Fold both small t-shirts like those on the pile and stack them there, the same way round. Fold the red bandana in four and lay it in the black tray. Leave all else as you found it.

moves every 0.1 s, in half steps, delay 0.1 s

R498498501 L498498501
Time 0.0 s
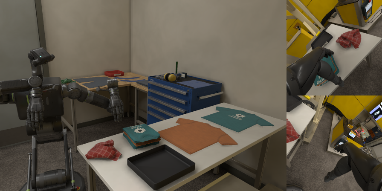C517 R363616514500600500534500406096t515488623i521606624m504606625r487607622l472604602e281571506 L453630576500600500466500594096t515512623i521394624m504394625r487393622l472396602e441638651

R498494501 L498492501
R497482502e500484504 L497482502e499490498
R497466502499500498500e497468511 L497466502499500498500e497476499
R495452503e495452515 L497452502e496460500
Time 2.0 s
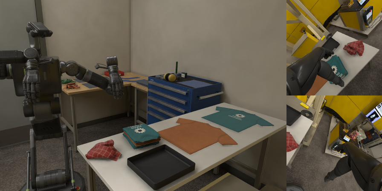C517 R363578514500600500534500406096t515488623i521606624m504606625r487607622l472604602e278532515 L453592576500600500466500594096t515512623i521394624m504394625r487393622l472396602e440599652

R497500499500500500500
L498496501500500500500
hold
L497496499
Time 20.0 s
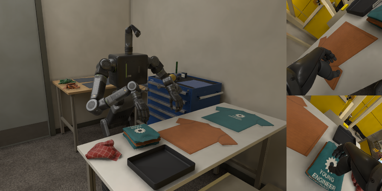C517 R502633576500600501555500416036t515522624i521572625m504573625r488573622l472575609e418622597 L560636628500600500445500584036t515479625i521428625m504428625r488427622l472425609e575621715

B500507501
B500507502
B500508502
B500509502
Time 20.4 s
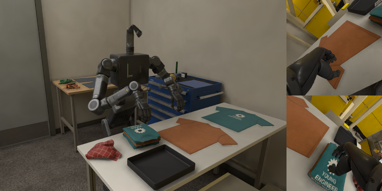C517 R505633577500600501555500417036t515522624i521572625m504573625r488573622l472575609e422622598 L562636630500600500445500584036t515479625i521428625m504428625r488427622l472425609e578621717

B500510502
B501510502
B501511502
B500511502
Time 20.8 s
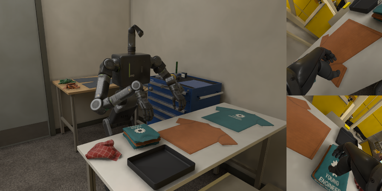C517 R509633580500600500556500417036t515522624i521572625m504573625r488573622l472575609e426622600 L566636633500600500445500583036t515479625i521428625m504428625r488427622l472425609e581621720

B500511502
B500511502
B501511502
B501511502
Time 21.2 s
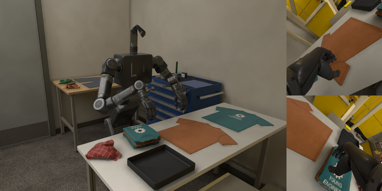C517 R513633582500600501556500417036t515522624i521572625m504573625r488573622l472575609e430622602 L571636636500600500444500583036t515479625i521428625m504428625r488427622l472425609e585621723

B500511502
B500511502
B500510502
B501510502
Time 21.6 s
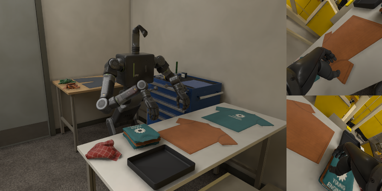C517 R517633584500600501557500418036t515522624i521572625m504573625r488573622l472575609e433622604 L574636639500600500444500583036t515479625i521428625m504428625r488427622l472425609e588621725

L499498498 B500510502
B500509502
B500509502
B501508502
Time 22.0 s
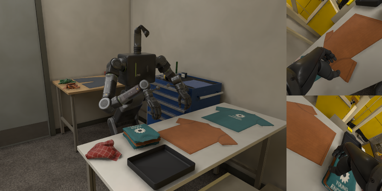C517 R522633587500600501557500418036t515522624i521572625m504573625r488573622l472575609e438622606 L579636642500600500443500582036t515479625i521428625m504428625r488427622l472425609e592621729

B500507502
B500506501
B500505501
B501505501
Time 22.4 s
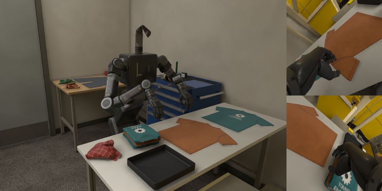C517 R525633589500600501557500418036t515522624i521572625m504573625r488573622l472575609e441622608 L581636644500600500443500582036t515479625i521428625m504428625r488427622l472425609e594621730

B500504501
hold
B500501500
hold
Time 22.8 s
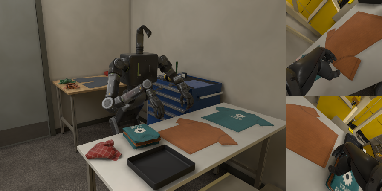C517 R526633590500600500558500418036t515522624i521572625m504573625r488573622l472575609e442622608 L583636644500600500443500582036t515479625i521428625m504428625r488427622l472425609e595621731

hold
hold
hold
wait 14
Le492508498
